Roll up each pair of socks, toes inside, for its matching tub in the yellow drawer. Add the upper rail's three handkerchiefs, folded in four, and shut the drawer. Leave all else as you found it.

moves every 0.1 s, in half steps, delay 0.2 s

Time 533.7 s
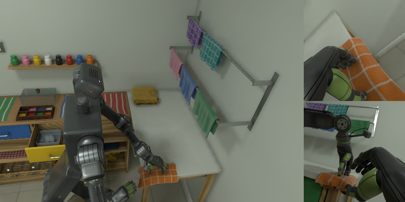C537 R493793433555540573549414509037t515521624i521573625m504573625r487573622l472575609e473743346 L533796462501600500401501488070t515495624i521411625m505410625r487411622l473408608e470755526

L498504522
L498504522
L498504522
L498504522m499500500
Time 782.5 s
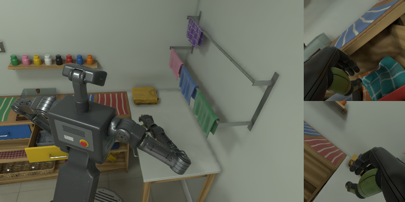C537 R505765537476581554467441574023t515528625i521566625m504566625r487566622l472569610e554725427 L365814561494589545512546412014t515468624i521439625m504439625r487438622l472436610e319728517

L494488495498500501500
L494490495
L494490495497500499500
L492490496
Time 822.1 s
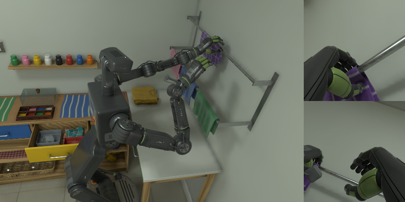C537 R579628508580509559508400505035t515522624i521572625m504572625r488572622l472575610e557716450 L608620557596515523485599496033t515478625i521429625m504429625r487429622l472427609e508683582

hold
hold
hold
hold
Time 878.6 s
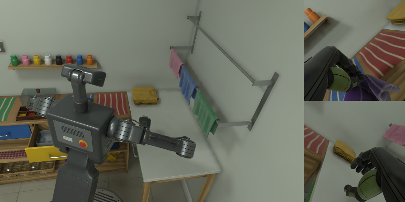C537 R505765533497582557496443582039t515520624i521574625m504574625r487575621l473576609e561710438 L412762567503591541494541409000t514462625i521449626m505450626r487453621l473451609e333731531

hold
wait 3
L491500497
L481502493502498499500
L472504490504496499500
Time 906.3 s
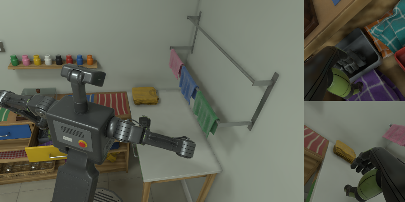C537 R504765532497582557496443582039t515520624i521574625m504574625r487575621l473576609e561710438 L336823547503598483519483403028t515475624i521432625m504431625r487431622l473429609e306708506

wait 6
L500500500
L500504500
L501508497
L499508498
L500508500
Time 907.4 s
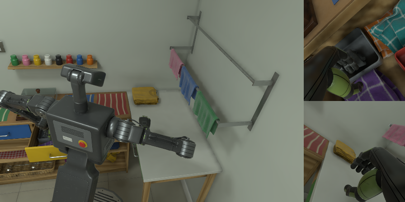C537 R504765532497582557496443582039t515520624i521574625m504574625r487575621l473576609e561710438 L336824547503599483519483403028t515475624i521432625m504431625r487431622l473429609e306708506

L501508497
L501508496
L500506494
L501502491
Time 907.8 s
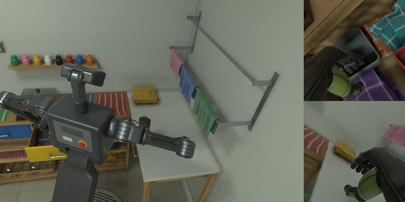C537 R504765532497582557496443582039t515520624i521574625m504574625r487575621l473576609e561710438 L336826547504599483519483403028t515475624i521432625m504431625r487431622l473429609e306710506

L503500489
L503498489
L503498489
L503498491
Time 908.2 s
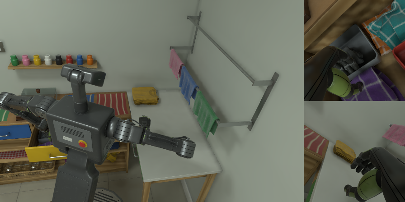C537 R504765532497582557496443582039t515520624i521574625m504574625r487575621l473576609e561710438 L337827545503599483519483403028t515475624i521432625m504431625r487431622l473429609e306711506

L501498491
L502498493
L501498496
L501498497
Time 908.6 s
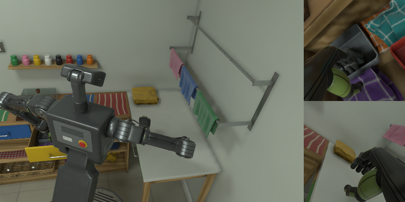C537 R504765532497582557496443582039t515520624i521574625m504574625r487575621l473576609e561710438 L337827543503599483519483403028t515475624i521432625m504431625r487431622l473429609e306711506

hold
hold
hold
L501490502500502500500
L501482504
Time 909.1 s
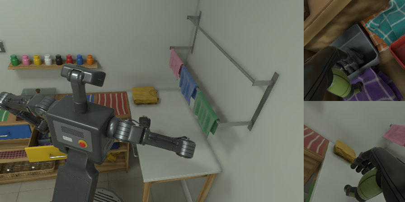C537 R504765532497582557496443582039t515520624i521574625m504574625r487575621l473576609e561710438 L337827543503599483519483403028t515475624i521432625m504431625r487431622l473429609e306711506

L505472503
L506464500503500501500
L510460499505500503500
L514462498504500501500t500499500r500501500l500502500
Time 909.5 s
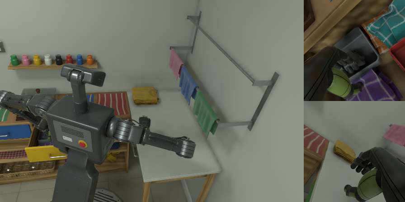C537 R504765532497582557496443582039t515520624i521574625m504574625r487575621l473576609e561710438 L338823543503599483518483403028t515475624i521432625m504431625r487431622l473429609e305708506

L517466501506500500500t501494499i500503500m500501500
L520468504509500501500t500496500i500504500m500504500r500504500l500504500
L527472504509500501500t501495499i500503499m500502499
L531476505507500502500t500498501i500504500m500504500r500505500l500504500
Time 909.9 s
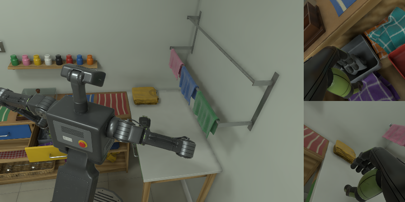C537 R504765532497582557496443582039t515520624i521574625m504574625r487575621l473576609e561710438 L341815544502599488518488402024t515472624i521433625m504432625r487432622l473431609e304703505

L534480508509500501500t500499500i500501500m501500500l500503500
L536484507511500501500t500494499i500503500m500502500r500504500l500504500
L537492509511500503500t500496500i500504500m500504500r500504500l500505500
L535498512511500503500r500505500l500505500
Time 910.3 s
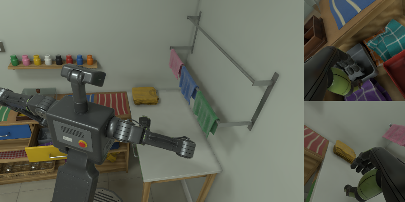C537 R504765532497582557496443582039t515520624i521574625m504574625r487575621l473576609e561710438 L347810545501600495519495402018t515469624i521437625m504435625r487437622l473435609e304703505

L533500512511500501500t500498501i500504501m500504501r500505500l500504500
L529498512511500501500t500497500i500504500m500504500r500506500l500505500
L522498510509500501500t500496500i500506500m500505500r500506500l500505500
L514498506505500503500t500496500i500506500m500506500r500505500l500505500
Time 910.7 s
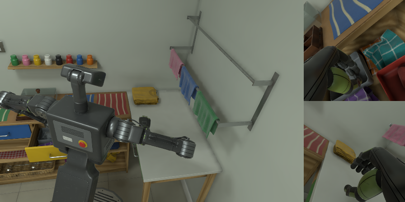C537 R504765532497582557496443582039t515520624i521574625m504574625r487575621l473576609e561710438 L354810548499600503519503402009t515464624i521441626m504440626r487443622l473441609e306709506

L508498504503500501500t500496500i500506500m500505500
Lt500496500m500505500l500502500
Lt500495498i500505498m500502499
Lt501488496i499508497m500503498
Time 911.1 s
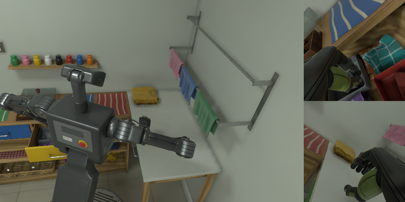C537 R504765532497582557496443582039t515520624i521574625m504574625r487575621l473576609e561710438 L357810550498600506519507402000t515460625i521448626m504446626r487449622l473446609e307713507

Li499507497
Lt500496499i499503499m500501500
L504500501504502501500e504504507
L510500505511502501500i500503499
L518500509515502501500t501497499
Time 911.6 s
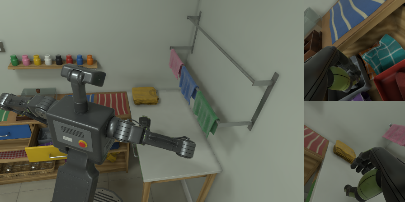C537 R504765532497582557496443582039t515520624i521574625m504574625r487575621l473576609e561710438 L357810550498600506519507402000t515457624i521448626m504449624r487449622l473447609e307713507

L521502508518504503500
L525504511520504504500
L523506514520504504500
L524506516520504502500
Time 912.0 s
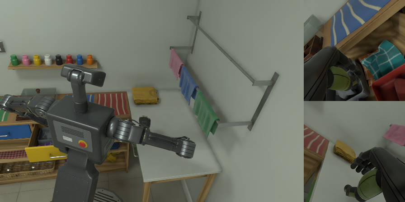C537 R504765532497582557496443582039t515520624i521574625m504574625r487575621l473576609e561710438 L360810552497599517516517403000t515458624i521448626m504449625r487449622l473447609e309717508

L524508516518504503500
L524510517516502503500
L523512518515500501500
L521514519513500502500
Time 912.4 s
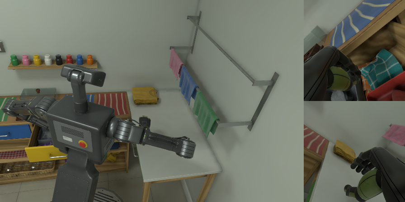C537 R504765532497582557496443582039t515520624i521574625m504574625r487575621l473576609e561710438 L366811556496595531513531406000t515458624i521448626m504449625r487449622l473447609e312726508

L516518518511500503500
L516520516509500501500
L514522517506500500500
L512522517
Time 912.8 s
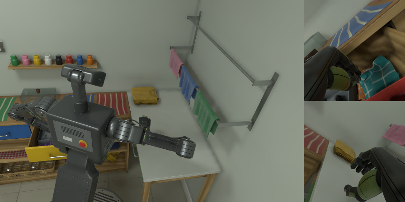C537 R505765532497582557496443582039t515520624i521574625m504574625r487575621l473576609e561710438 L370815561494591540512541410000t515458624i521448626m504449625r487449622l473447609e317734508

L509524516
L505522515
L504520513497500499500
L501516510496500499500
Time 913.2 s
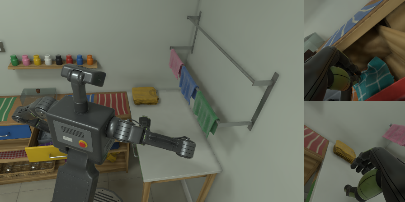C537 R505765532497582557496443582039t515520624i521574625m504574625r487575621l473576609e561710438 L373820565494590543512543411000t515458624i521448626m504449625r487449622l473447609e321739509

L500510506496500499500
L501504502
hold
hold
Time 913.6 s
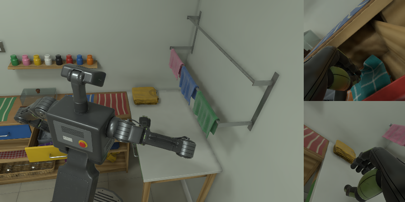C537 R505765532497582557496443582039t515520624i521574625m504574625r487575621l473576609e561710438 L373824567494591540513541410000t515458624i521448626m504449625r487449622l473447609e323741510

hold
L498500501
L499502503
L499504503
L499506504
L499508504e507502508
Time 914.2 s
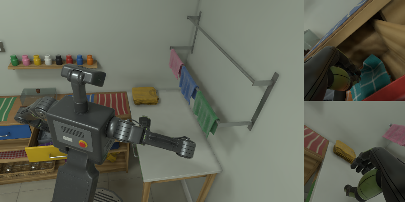C537 R505765532497582557496443582039t515520624i521574625m504574625r487575621l473576609e561710438 L373825568494591540513541410000t515458624i521448626m504449625r487449622l473447609e323741510

L499508504
L497508505
L498506507
L498506507
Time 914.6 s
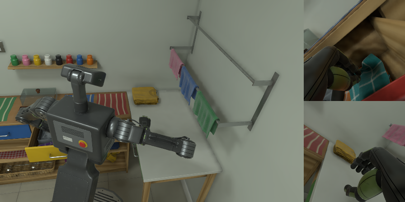C537 R505765532497582557496443582039t515520624i521574625m504574625r487575621l473576609e561710438 L373827569494591540513541410000t515458624i521448626m504449625r487449622l473447609e324742511

L500506506503500501500
L498506507
L498506507503500501500
L498506507504500499500
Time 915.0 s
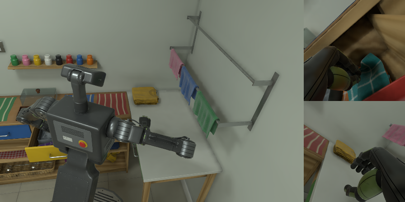C537 R505765532497582557496443582039t515520624i521574625m504574625r487575621l473576609e561710438 L373829570494591541512541410000t515458624i521448626m504449625r487449622l473447609e326743511

L498506507504500499500
L498504507504500501500t500497499
L496502508
L497502509504500501500
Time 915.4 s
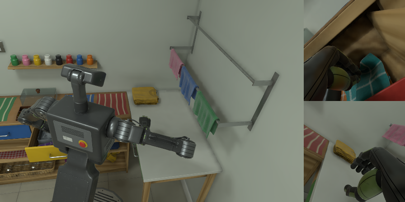C537 R505765532497582557496443582039t515520624i521574625m504574625r487575621l473576609e561710438 L372830572494590543512543411000t515458624i521448626m504449625r487449622l473447609e327744511

L499502509504500501500
L499502509504500501500
L497502509504500501500
L497502509504500501500t501493498i500506498m500501500r500504500l500504500
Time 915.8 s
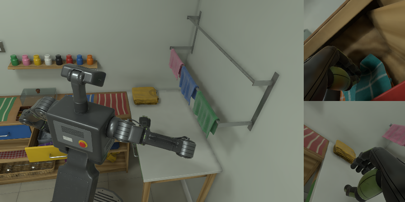C537 R505765532497582557496443582039t515520624i521574625m504574625r487575621l473576609e561710438 L372831574494589546512546412000t514458624i521448626m504449625r487449622l473447609e328745511

L499502509506500500500t502485494i499511496m500503499
L498502507506500500500t503480491i498514495m501505498
L498502507504500501500t503480491
L496502508504500501500t503482492
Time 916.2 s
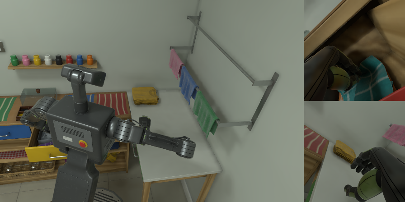C537 R505765532497582557496443582039t515520624i521574625m504574625r487575621l473576609e561710438 L371832577493587549512550414000t514457624i522449626m504449625r487452622l472450609e330747511

L498500507504500501500
L497500505
hold
hold
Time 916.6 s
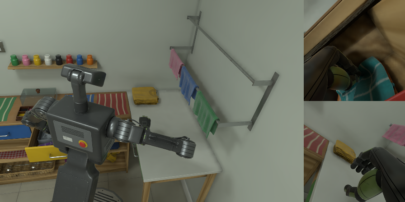C537 R505765532497582557496443582039t515520624i521574625m504574625r487575621l473576609e561710438 L371832579493585552512552416000t514455623i520449626m505450625r487453622l473451609e331748511

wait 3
L500498500502500499500
L502496499
L501492496503498501500
L500490494
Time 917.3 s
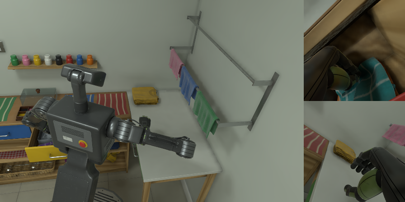C537 R505765532497582557496443582039t515520624i521574625m504574625r487575621l473576609e561710438 L371832579493585553512553416000t514455623i520449626m505450625r487453622l473451609e331748511

L502490493
L501492491
L501494489497500499500
L501494489495500497500
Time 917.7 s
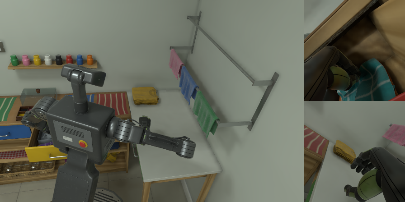C537 R505765532497582557496443582039t515520624i521574625m504574625r487575621l473576609e561710438 L371831578492584553512554417000t514455623i520449626m505450625r487453622l473451609e331748511

L501494489494500500500
L503494489496500499500
L501494489496500499500
L501494489496500499500t504483493i500512495r500496500l500496500
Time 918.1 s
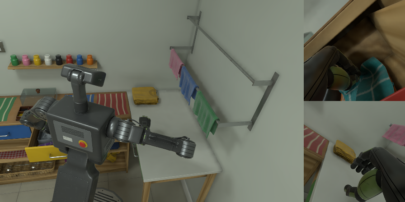C537 R505765532497582557496443582039t515520624i521574625m504574625r487575621l473576609e561710438 L372830576492586550512551415000t514455623i520449626m505450625r487453622l473451609e329747511

L501496489496500499500t502492497i501507497m499501499
L503496489496500499500t501500499i501502499m499499500
L503494491496500499500
L503492491496500499500i499502499
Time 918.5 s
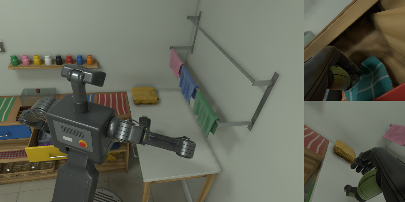C537 R505765532497582557496443582039t515520624i521574625m504574625r487575621l473576609e561710438 L372829574493588547513548413000t514455623i522449626m504449625r487450622l473448609e328746510

L501492489496500499500
L499492490
L501492489497500499500
L501492491m500501500
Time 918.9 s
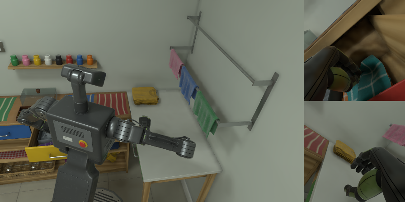C537 R505765532497582557496443582039t515520624i521574625m504574625r487575621l473576609e561710438 L373828571493589544513545412000t514457623i522448626m504449625r487449622l473447609e326744510

L501492491497500499500
L501492491
L502492493498500501500
L501494496
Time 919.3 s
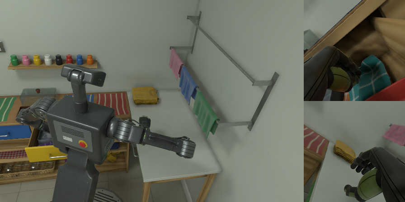C537 R505765532497582557496443582039t515520624i521574625m504574625r487575621l473576609e561710438 L373827569494590543513543411000t514457623i522448626m504449625r487449622l473447609e325743510

hold
hold
L500492494e497492505
L498484488502502499500
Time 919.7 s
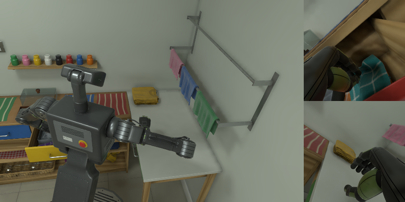C537 R505765532497582557496443582039t515520624i521574625m504574625r487575621l473576609e561710438 L373826569494590542513543410000t514457623i522448626m504449625r487449622l473447609e325743510

L497474484
L495470478
L493466479
L491466480496500499500
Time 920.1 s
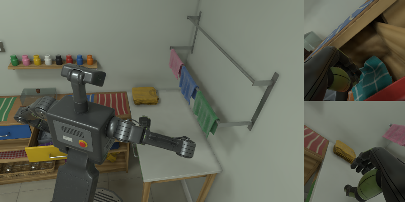C537 R505765533497582557496443582039t515520624i521574625m504574625r487575621l473576609e561710439 L373822566494590543512543411000t514457623i522448626m504449625r487449622l473447609e323740510

L488468481493500498500
L483470480491500499500
L479472479489500499500
L477474480487500498500
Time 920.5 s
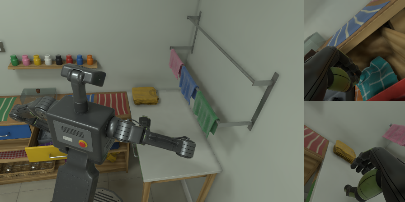C537 R505765532497582557496443582039t515520624i521574625m504574625r487575621l473576609e561710439 L370815562495592540513540409000t514457623i522448626m504449625r487449622l473447609e318735509

L474476479485500499500
L474478479485500499500
L476478478486500496500t501498500
L478478476486500496500
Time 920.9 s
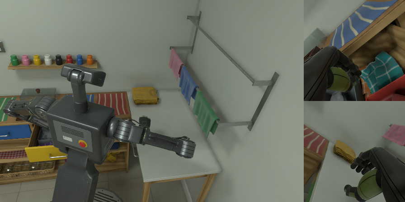C537 R504765532497582557496443582039t515520624i521574625m504574625r487575621l473576609e561710439 L365810557496595530513530406000t514457623i522448626m504449625r487449622l473447609e312726508

L478478476487500498500
L479478475487500500500
L484480476489500499500
L486482477491500499500
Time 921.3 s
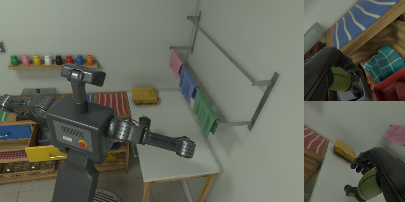C537 R504765532497582557496443582039t515520624i521574625m504574625r487575621l473576609e561710439 L361806551498598520513520403000t514457623i522448626m504449625r487449622l473447609e308716507

L490486480
L491490486496500499500
L496494493
hold
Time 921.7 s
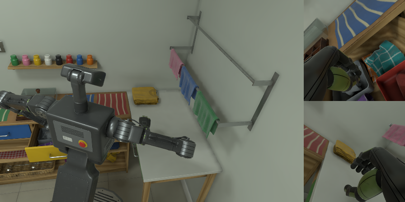C537 R504765532497582557496443582039t515520624i521574625m504574625r487575621l473576609e561710439 L358803547498599515513515402000t514457623i522448626m504449625r487449622l473447609e306709506

hold
L503494489
L507488477503498501500
L511482463503496501500t501501500i500501500m501499500r500498500l500499500
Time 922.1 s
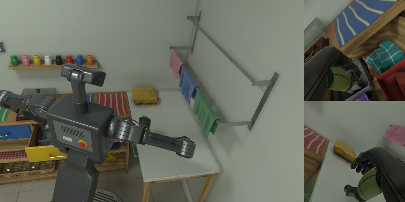C537 R504765532497582557496443582039t515520624i521574625m504574625r487575621l473576609e561710439 L357802546499599514513514402000t514457623i522448626m504449625r487449622l473447609e305707505

L512480452503494501500t500506500i500496500m500495500r500495500l500495500
L513480448504494501500t500508500i500493500m500493500r500493500l500494500
L514482445507496502500t500508501i501492500m500493500r500493500l500494500
L514488445507498502500i500494500m500495500r500495500l500495500
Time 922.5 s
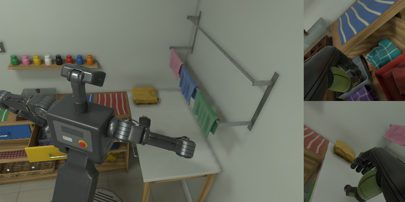C537 R504765532497582557496443582039t515520624i521574625m504574625r487575621l473576609e561710439 L360798537497599516517516403000t514460623i522447626m504446625r487446622l473444609e305708505

L514492445507498502500t501504501i499496500m500496500r500496500l500495500
L516496445507498502500
L513500443507500502500t501503500i499498500m500497500r500497500l500497500e510542491
L513504443507500502500
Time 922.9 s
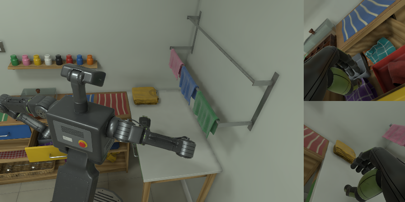C537 R504765532497582557496443582039t515520624i521574625m504574625r487575621l473576609e561710439 L363796526496598521518521404013t515467624i522439626m504439625r487439622l473437609e306713503

L514504445509500501500t500502500i500498500m500497500r500497500l500497500
L513506443509500501500
L513508443511500503500t500503500i500497500m500497500r500497500l499497500
L514514445513500502500t500503500i500497500
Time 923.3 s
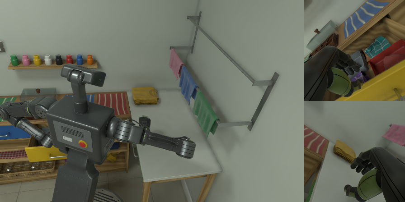C537 R504765532497582557496443582039t515520624i521574625m504574625r487575621l473576609e561710438 L365797514494596527518527406018t515470624i521437626m504436625r487436622l473434609e308723499

L512520446513500502500t500505500i500496500m500496500r500496500l500496500
L510528453513500502500i500497500l500497500e520546452
L509538462513502502500t500503500i500497500m500497500r500497500l500497500e518540446
L504548473511500503500e518534450
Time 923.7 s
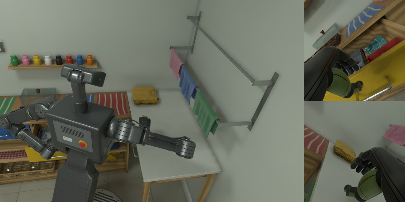C537 R504765532497582557496443582039t515520624i521574625m504574625r487575621l473576609e561710438 L368800502493593536518537409026t515474624i521433626m504433625r487432622l473430609e312735492

L503552484509500503500e518530457
L500550494507500502500e516522464
L500544500504500501500e512516471
L499534503e511512482
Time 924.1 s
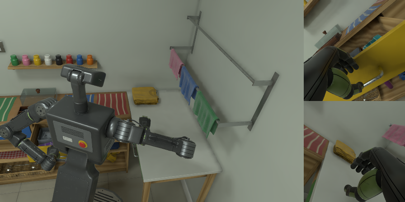C537 R504765532497582557496443582039t515520624i521574625m504574625r487575621l473576609e561710438 L369811497491589544517545412030t515476624i521431626m504431625r487430622l472428609e316743481

L499524503
L499512503500500500500
hold
hold
